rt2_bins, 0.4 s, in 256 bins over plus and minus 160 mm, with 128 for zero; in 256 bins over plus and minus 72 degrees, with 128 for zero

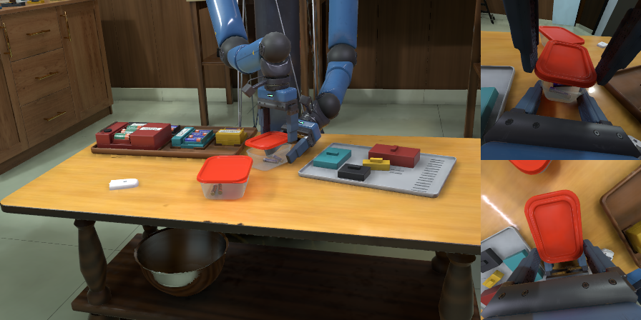R 573 -27 77, 0 0 -100, -69 -72 0, 84. L 570 -26 19, 67 -64 -37, -69 -72 0, 67. Base. Camera 1871 -58 505, -93 -5 -36, -3 100 -6

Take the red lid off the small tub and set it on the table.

0 130 116 130 128 128 128 55 128 128 128 128 128 128 34 128 128 128
